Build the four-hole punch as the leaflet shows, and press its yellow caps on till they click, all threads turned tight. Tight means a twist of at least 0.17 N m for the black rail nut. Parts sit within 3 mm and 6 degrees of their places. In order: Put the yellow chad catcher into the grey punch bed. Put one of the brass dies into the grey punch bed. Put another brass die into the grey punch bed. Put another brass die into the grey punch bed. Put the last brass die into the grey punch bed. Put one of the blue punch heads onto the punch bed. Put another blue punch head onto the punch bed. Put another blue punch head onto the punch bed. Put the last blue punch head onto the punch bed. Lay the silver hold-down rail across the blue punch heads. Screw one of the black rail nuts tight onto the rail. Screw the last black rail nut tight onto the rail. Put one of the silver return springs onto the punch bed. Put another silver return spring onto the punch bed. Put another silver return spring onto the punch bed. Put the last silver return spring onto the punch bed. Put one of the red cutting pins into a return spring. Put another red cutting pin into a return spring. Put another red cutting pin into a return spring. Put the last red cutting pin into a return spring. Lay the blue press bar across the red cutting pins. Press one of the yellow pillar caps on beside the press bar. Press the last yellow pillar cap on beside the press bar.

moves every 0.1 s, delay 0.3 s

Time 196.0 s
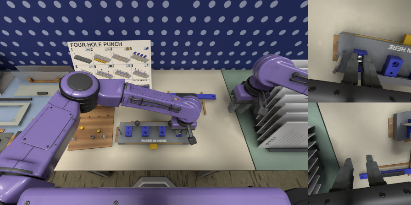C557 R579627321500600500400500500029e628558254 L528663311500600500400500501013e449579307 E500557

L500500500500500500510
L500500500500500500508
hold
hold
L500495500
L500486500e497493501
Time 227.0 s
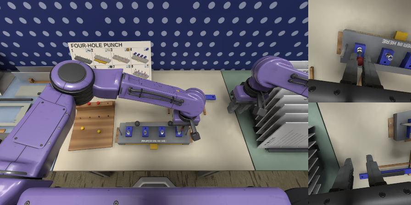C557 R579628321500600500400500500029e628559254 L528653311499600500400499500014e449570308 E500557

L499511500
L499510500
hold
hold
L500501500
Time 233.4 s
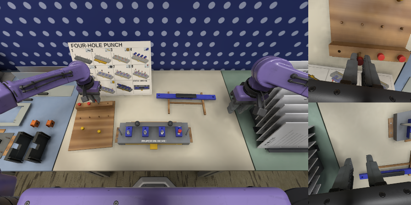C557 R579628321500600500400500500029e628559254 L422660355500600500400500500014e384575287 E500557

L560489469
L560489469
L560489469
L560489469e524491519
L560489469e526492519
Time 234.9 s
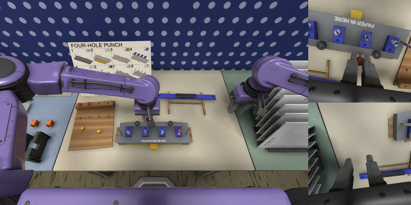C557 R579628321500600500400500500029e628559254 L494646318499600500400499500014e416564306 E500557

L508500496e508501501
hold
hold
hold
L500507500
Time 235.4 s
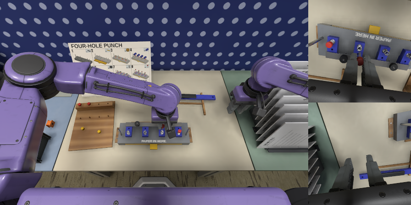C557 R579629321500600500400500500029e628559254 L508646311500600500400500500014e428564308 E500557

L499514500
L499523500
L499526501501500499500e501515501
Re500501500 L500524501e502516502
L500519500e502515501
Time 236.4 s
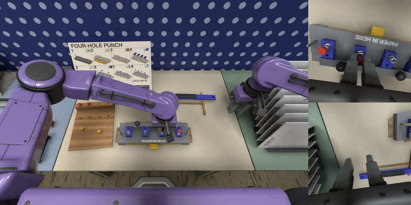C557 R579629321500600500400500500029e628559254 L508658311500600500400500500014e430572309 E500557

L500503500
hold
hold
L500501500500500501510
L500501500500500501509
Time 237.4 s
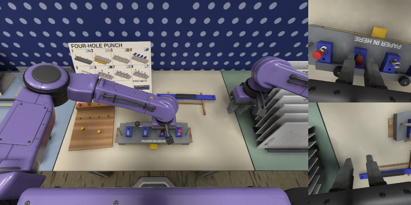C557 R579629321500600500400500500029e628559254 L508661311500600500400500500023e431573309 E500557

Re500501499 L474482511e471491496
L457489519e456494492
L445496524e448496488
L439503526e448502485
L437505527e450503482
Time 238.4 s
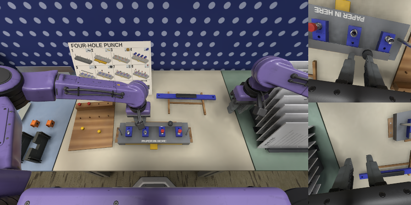C557 R579628320500600500400500500029e628559254 L477656325500600500400500500023e401569300 E500557

L437506527e470506476
L438505527
L438505527
L437505527
L437505527e486504484
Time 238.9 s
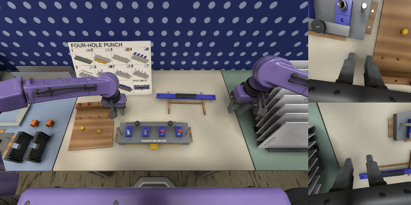C557 R579628321500600500400500500029e628558254 L450658337500600500400500501023e386572289 E500557

L438505526e488507486
L440505526
L447504523
L458504518
L473502511
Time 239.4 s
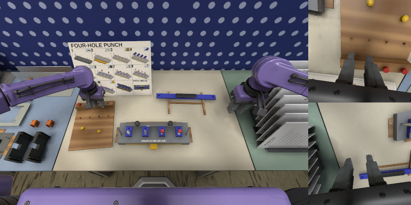C557 R579628321500600500400500500029e628559254 L426660347500600500400500501023e381573284 E500557

L487501506
hold
hold
L500500500
hold
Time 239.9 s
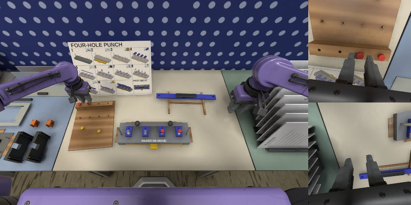C557 R579628321500600500400500500029e628558254 L410661354500600500400500501023e380574282 E500557

L500504500
L500511500
L500518500
L499520500
L499515500
L499508500500500500500
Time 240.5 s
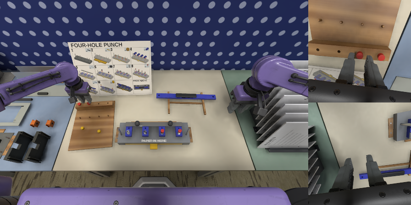C557 R579628321500600500400500500029e628558254 L410663355500600500400500500023e381575283 E500557

L500503499
hold
hold
hold
L500500500500500500477
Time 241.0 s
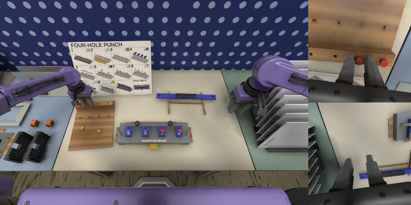C557 R579628321500600500400500500029e628558254 L409668354500600500400500500023e382576284 E500557

hold
hold
hold
hold
hold
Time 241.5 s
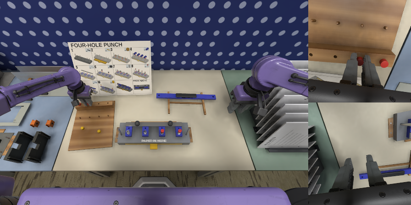C557 R579628321500600500400500500029e628558254 L409668354500600500400500500014e381576284 E500557

L500491500e498500498
L500481500e496495496
L500470500e494492494
L502465498
L515468492
L529475484
L543483477
L552488472e500493500
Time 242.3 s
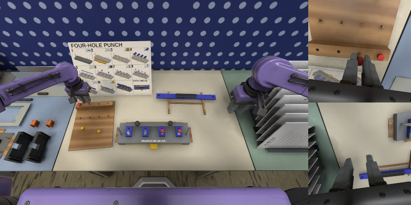C557 R579628321500600500400500500029e628558254 L410659354500600501400500500014e379573281 E500557

L556490469e505495506
L557491469e506494507
L557491469e509494511
L556492469
L557491469
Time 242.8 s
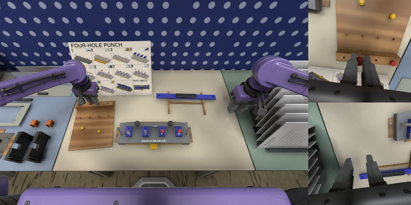C557 R579628321500600500400500500029e628559254 L429652344499600501400499500014e380569282 E500557

L557492468
L557491468e524492522
L557491468e527492523
L557492469e530494524
L556493469e536493525
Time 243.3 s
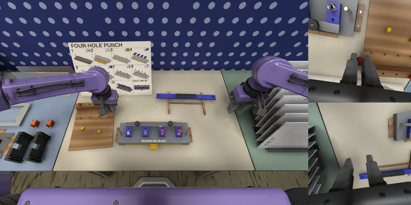C557 R579628321500600500400500500029e628558254 L451649332499600501400499500014e385567287 E500557

L555496470e537493524
L552498471e538494522
L543500476e535498518
L531500482
L517501490
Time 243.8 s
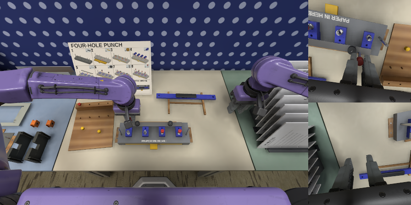C557 R579628321500600500400500500029e628558254 L477645317499600500400499500014e402563300 E500557

L507500496
hold
hold
hold
L500507500
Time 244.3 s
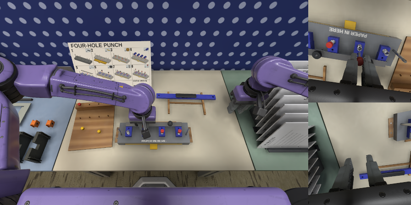C557 R579628321500600500400500500029e628558254 L487646311500600500400500500014e409562303 E500557

L500515500
L499523500500500501500
L499526500
L499524500501500501500e505514503
L500519500e503513502
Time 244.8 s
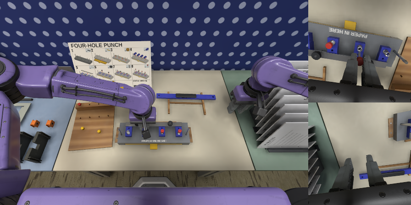C557 R579628321500600500400500500029e628559254 L488648311500600500400500500014e409563303 E500557

L500515500e504510502
Re500500500 L500512500e503508502
L500511499e502506501
L500510500500500500500e502506501
Le500505500
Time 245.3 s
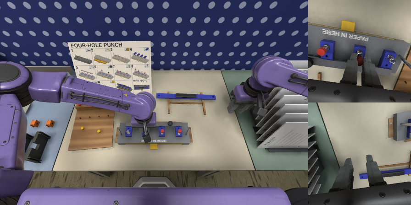C557 R579629321500600500400500500029e628558255 L488658311498600501400498500014e412569305 E500557

hold
hold
hold
hold
L500501500500500500510
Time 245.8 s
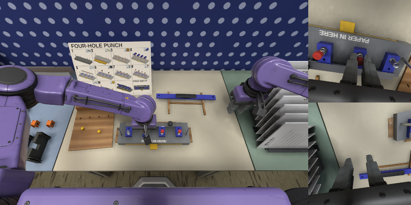C557 R579629321500600500400500500029e628559254 L488661311498600501400498500014e412571305 E500557

L500501500500500500509
hold
hold
L500498500
L499489500
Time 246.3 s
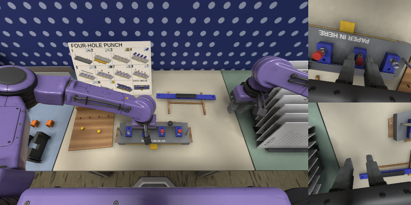C557 R579628321500600500400500500029e628559254 L488661311498600501400498500023e412571305 E500557

L496480501
L481480509
L463486517e465493484
L446496524e454501477
L438501528e450503472
L435505529e454505470
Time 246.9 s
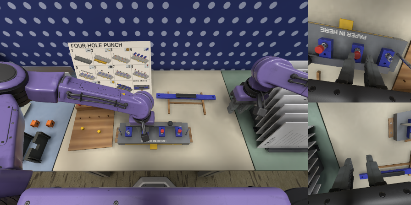C557 R579628321500600500400500500029e628559254 L482655314499600501400499500023e406567303 E500557

L435506530e460505470
L436506529499500500500e466506471
L436506529e470504472
L436506529e473507473
L435506529
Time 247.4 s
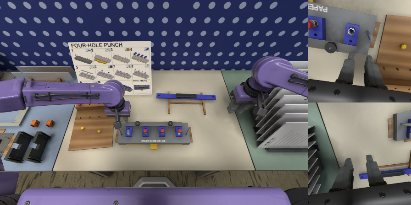C557 R579628321500600500400500500029e628559254 L459656325499600501400499500023e390568293 E500557

L435506529
L436506530
L436506530
L437506530501500500500e493506489
L437506528e495507493
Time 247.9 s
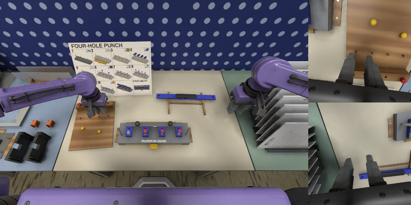C557 R579629321500600500400500500029e629559254 L431659337500600500400500501023e379571282 E500557

L441505527e498508496
L450504523
L464503517500500500500
L480502510
L491500505
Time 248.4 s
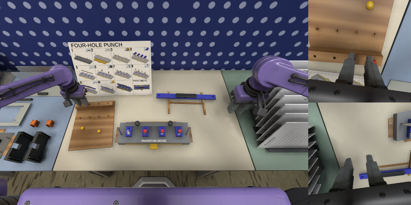C557 R579628321500600500400500500029e629559254 L402661351500600500400500501023e377574278 E500557

hold
hold
hold
L500507499
L500515499
L500520499
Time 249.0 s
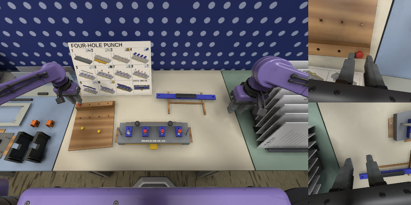C557 R579628321500600500400500500029e628559254 L397662354500600500400500501023e377574279 E500557

L500519500
L500512500
hold
hold
hold
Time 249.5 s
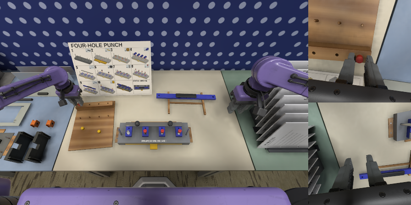C557 R579628321500600500400500500029e628559254 L397667353500600500400500501023e378576280 E500557

L500500500500500500477
hold
hold
hold
hold
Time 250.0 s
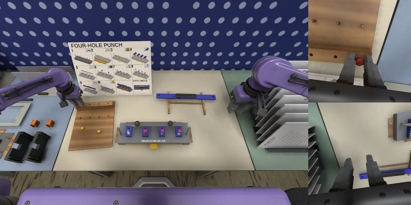C557 R579628321500600500400500500029e628559254 L397669353500600500400500501015e378576280 E500557

hold
L500490500
L500479500
L501466500e493490491
L504461497
L519466488
L536474478
L551481470
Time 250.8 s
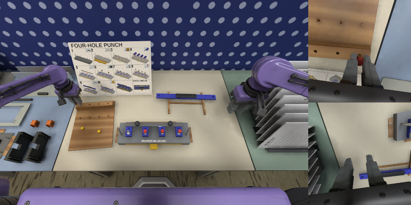C557 R579628320500600500400500500029e628559254 L397661353500600500400500501014e376573278 E500557

L558482466e495493492
L560482465
L560482464
L560483464
L560483464
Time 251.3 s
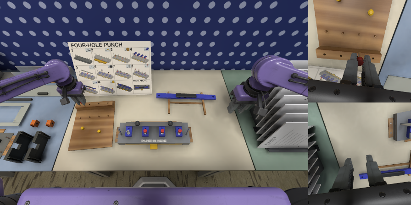C557 R579628321500600500400500500029e628558254 L414650343500600501400500501014e374569274 E500557

L560483464e511490515
L560482465e513490518
L560483464e518489522
L559484465e522486525
L556496467e527491529
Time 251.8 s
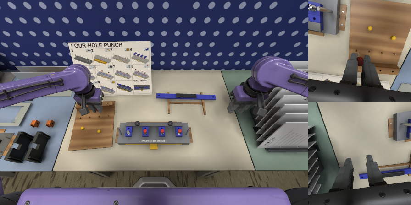C557 R579628321500600500400500500029e628559254 L437644329500600501400500500014e376565277 E500557

L550509471
L538519478
L525522485
L512516492
hold
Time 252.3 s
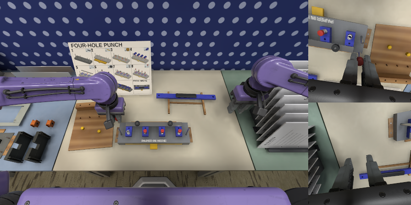C557 R579628321500600500400500500029e628559255 L463640314499600500400499501014e388561290 E500557

L501503499
hold
hold
L500507500
L499514500
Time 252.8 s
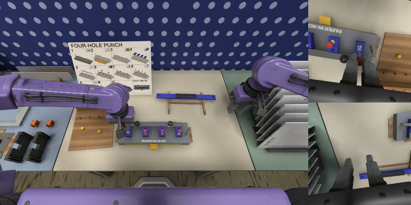C557 R579628321500600500400500500029e628559254 L468646311500600500400500501014e391563292 E500557

L499522500501500501500e503513504
L499526500
L500524499
L500520499
L500514500
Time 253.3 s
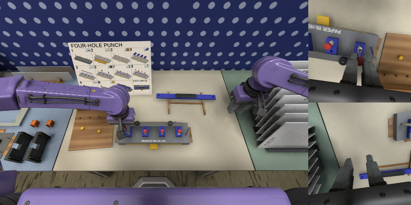C557 R579628321500600500400500500029e628559254 L467649311500600500400500501014e391565293 E500557

L500512500
L500510500
L500509500
L500507500
hold
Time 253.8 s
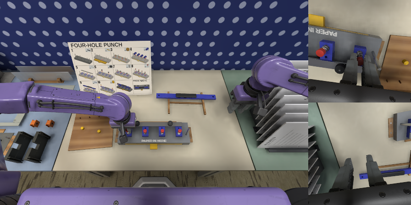C557 R579628321500600500400500500029e628559254 L468658311499600501400499500014e393569295 E500557

hold
hold
L500501500500500500510
L500501500500500500509
hold
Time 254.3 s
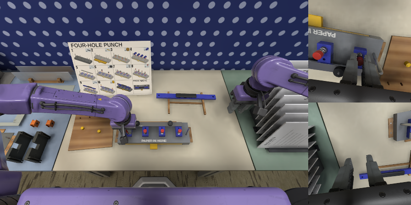C557 R579628321500600500400500500029e628559254 L468660311499600501400499501014e393570295 E500557

hold
R498502503500497500500 L500494500
R494507509500492500500 L500486500e496496497
R488514519500484500500 L500477500
R481522529501475500500 L499469500
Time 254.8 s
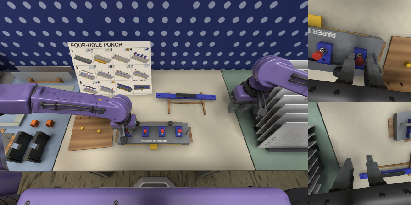C557 R579628321500600500400500500029e628559254 L468660311499600501400499501023e393570295 E500557

R475528537501468500511 L490466502
R471532541501464500500 L475468505
R469534543501462501500 L459472508e467492467
R468534544501461501500e466513551 L448475510499500500500e461498458
R468535544501460501500e465521547 L443477510e461502453
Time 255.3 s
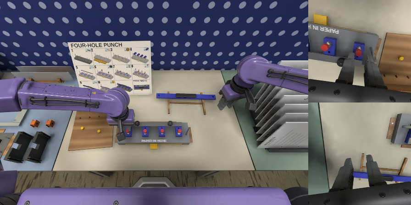C557 R572636331500600499405500470040e622553266 L466649311499600501400499501023e391565293 E500557

R468535544501460501500e464527543 L441478511
R469535544501461501500 L441478511
R470534544501461501500 L442478511
R471534543501462500500 L443479511
R471533542502463500500 L444480511499500500500
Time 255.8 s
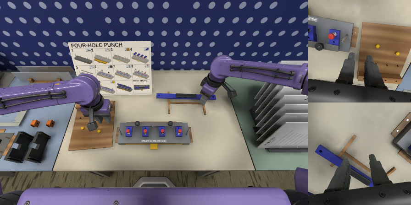C557 R560651350500600499437499423040e608558289 L444639316500600501400500501023e376564276 E500557

R474528536502468500500 L451482509
R480522529502474501500 L461486507
R488514519501483500500 L475491504
R495508510501491500500
L496498501
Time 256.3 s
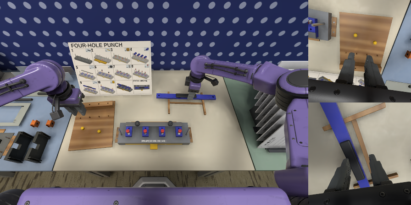C557 R548665367500600499485499401040e589572302 L421630320501600500400501501023e367566258 E500557

R500500501
hold
hold
hold
R500506501
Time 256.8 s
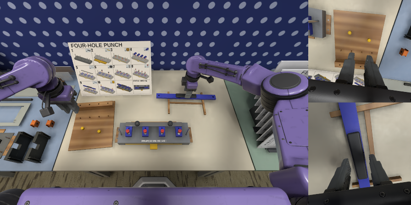C557 R545668370500600500496500400040e582577305 L416628321500600500400500501023e366567255 E500557

R500512502e496513501
R500517502e495515500
R500518501
R500516500
R501514500
R500509500
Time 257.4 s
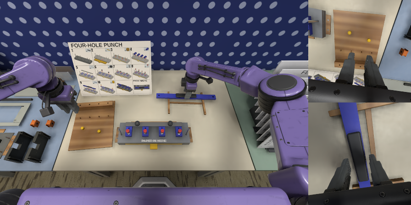C557 R545670371500600500496500400040e581579305 L417628321500600500400500501023e366567255 E500557

hold
hold
hold
R500500500500500500460
hold
